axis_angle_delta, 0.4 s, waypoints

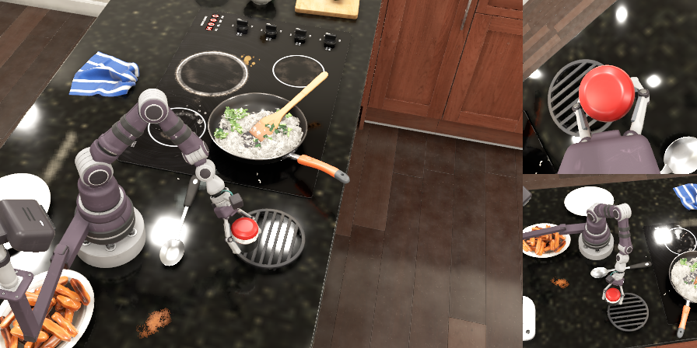R 331 24 79, 57 -27 -78, -43 -90 0, 61. Camera 538 -863 1261, -14 67 -73, 97 23 3

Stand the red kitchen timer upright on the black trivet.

position: 1.3 5.6 -2.4; rotation: -0.01 0.01 1.00 13.9; gripper: 5.1
